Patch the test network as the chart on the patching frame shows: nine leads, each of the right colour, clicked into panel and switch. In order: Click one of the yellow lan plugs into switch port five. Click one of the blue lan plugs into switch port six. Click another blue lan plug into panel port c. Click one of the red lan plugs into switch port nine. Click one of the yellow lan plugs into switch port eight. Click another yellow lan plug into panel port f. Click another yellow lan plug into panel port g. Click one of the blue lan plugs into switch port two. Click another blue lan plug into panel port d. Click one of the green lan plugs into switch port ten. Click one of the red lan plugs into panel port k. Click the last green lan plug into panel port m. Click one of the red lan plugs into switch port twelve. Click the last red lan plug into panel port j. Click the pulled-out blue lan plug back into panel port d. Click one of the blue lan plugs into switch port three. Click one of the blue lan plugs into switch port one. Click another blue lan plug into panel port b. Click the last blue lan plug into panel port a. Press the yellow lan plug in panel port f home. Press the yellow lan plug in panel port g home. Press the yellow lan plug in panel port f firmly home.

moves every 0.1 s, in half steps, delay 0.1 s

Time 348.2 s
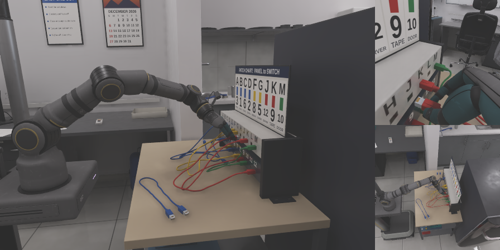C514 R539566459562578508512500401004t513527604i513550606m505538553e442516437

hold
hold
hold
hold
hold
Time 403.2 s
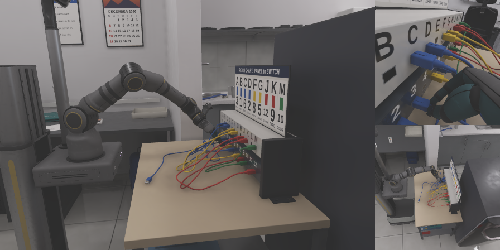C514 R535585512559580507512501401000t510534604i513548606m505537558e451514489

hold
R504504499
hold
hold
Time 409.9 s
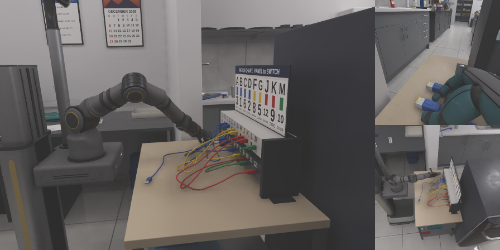C514 R521600558497575566600500504010t513523604i513555605m505536562e454522475

Rt500504500i501495500
Rt500504500i501495500
Rt500504500i501495500
Rt500503499i500497499
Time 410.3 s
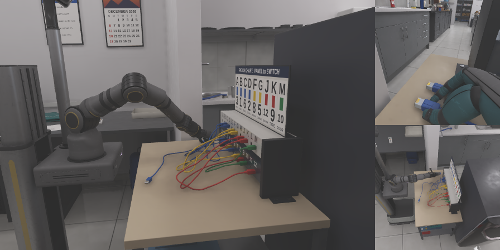C514 R521600558497575566600500504005t513526605i513551606m505536562e454522475

Rt500507498i501493497m500500498
Rt501511496i502490495m500500497
R500496497500502500500t500506498i501494498
R495486497m500500497
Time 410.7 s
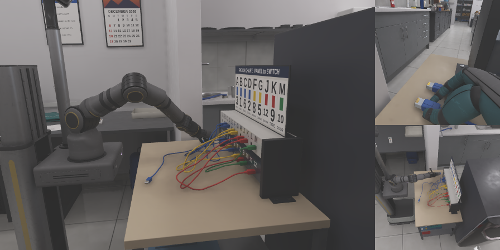C514 R521600558497575566600500504003t513527604i514550605m505536560e454522475

R485470495500504500500i500495499m500500497
R468452488500516500500
R453442479500532500500m500500497
R445446470500550500500e449426502
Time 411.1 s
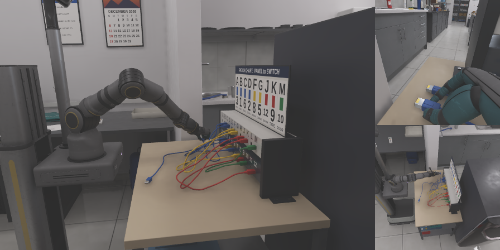C514 R518594557502575566600500497004t513527604i513550605m505536557e450516474

R443456465498562501500t501507498i501493497m500500498e449432512
R446466462498568501500t501508498i501491497m500501498
R449474459498572501500t502510497i502490496
R456478458498574501500t502512496i502489496m500501498
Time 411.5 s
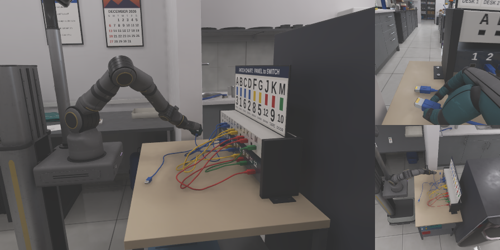C514 R511588552521575562595500468004t513527604i513550605m506537554e444508475

R468480456498574501500t501513496i502488496
R484482453498574501500t501514495i502487495
R498486452497574503500t501513496
R512488447497574503500e517512533
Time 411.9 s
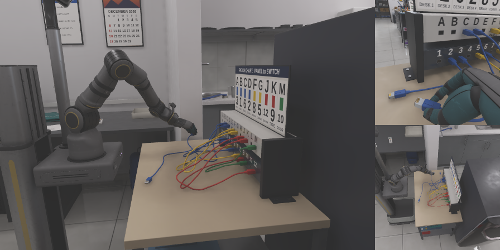C514 R507585545543576549575501434003t513528604i513549605m506538553e440502481

R524492448497574503500e529524531
R538494449497574503500e539536530
R553498452497572503500
R571504460497564503500
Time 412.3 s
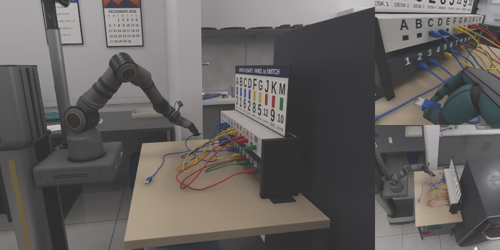C514 R511584536558577528543500410004t513528604i513549605m506538553e443504486

R583508471498552501500t502511496i502489496
R582512482498536501500t502510497i502491497
R575512489500524500500t502511496i502489496
R557510493500514500500t502513496i502488496
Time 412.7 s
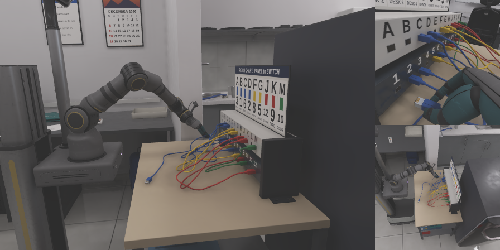C514 R524585531562578510517500401004t513527604i514549605m506538553e451513492

R543508495500508500500t501513496i501487495
R526504499i502487495
R514502498t501511497i502489496
Rt501506498i501493498
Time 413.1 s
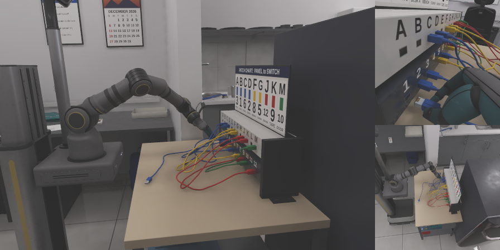C514 R530586530562578507512500401003t514528604i513549605m506538553e454519495

Rt500505499i500495499
Rm500500501
Ri501494498
hold
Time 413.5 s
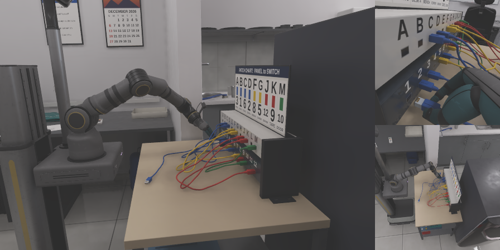C514 R531587530562578507512500401004t513527604i513550606m506538553e454519495

R503498500497502500500
R507498499494502502500
R511500501491502502500
R513500500490500503500
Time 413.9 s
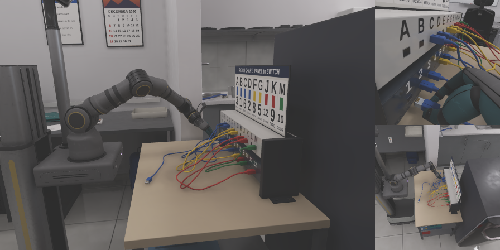C514 R531586530562578505511498401005t513527604i513550605m506538554e454520496

R513500500
R513500500496500501500
R513498500
R513500500
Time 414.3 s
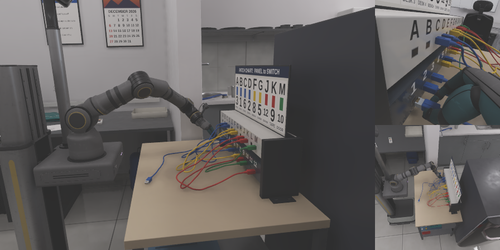C514 R533587530561579502511494401005t513527604i513550605m506538554e455522498

R510500499503502500500
R508500501504506499500
R507500502506508500500
R508498503507508499500
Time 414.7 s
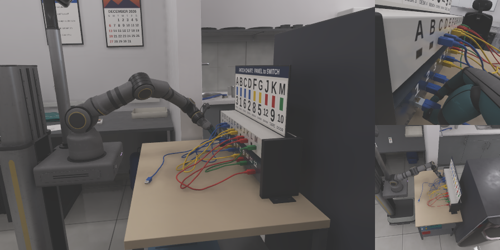C514 R535587530561579502509495401004t513527604i513550605m506538554e456523499

R510500502506508500500t502507498i501493498
R510500502506508500500i501494498
R508500501506506500500t503508498i501492498
R510500499t503509497i502491497m500500499
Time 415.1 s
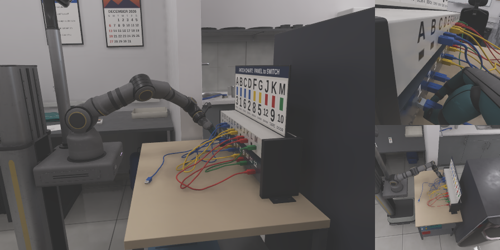C514 R536587531561579502505498400004t512527604i513550605m506538554e456525500

Rt503510497i502489496
R507500499t503511496i502487495
Rt503513496i502486495
Rt504513496
hold
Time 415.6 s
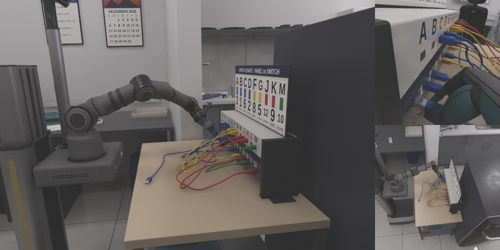C514 R536587531561579502504500400003t512528604i513550605m506538553e456525500

hold
R506498498500498500500
R507498496498490504500
R509498495497486505500
R509498495497482505500
R509498495498486504500
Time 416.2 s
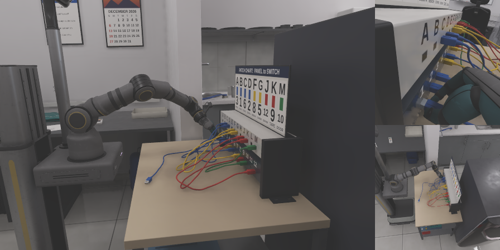C514 R536587531559581504508499400003t512528604i513550605m506538553e456524499

R510498497
R511500498
R513500500
R513500500
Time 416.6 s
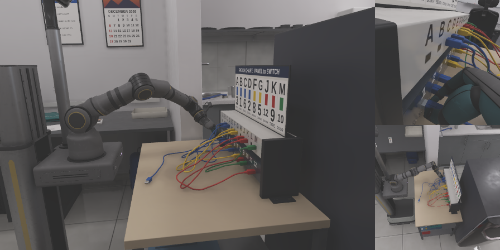C514 R537586531558581507513499401003t512528604i513550605m506538553e456524498

hold
R502502499
R496500498
hold
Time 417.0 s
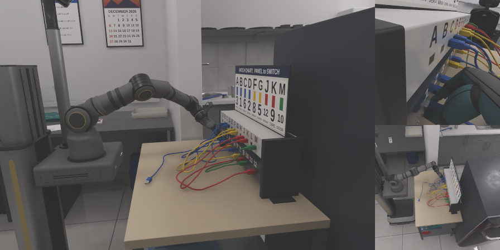C514 R538586531558581507513499401003t513528604i513550605m506538553e456524498

hold
hold
hold
R500500497502502499500t503516494i503484493
R500502500503506495500
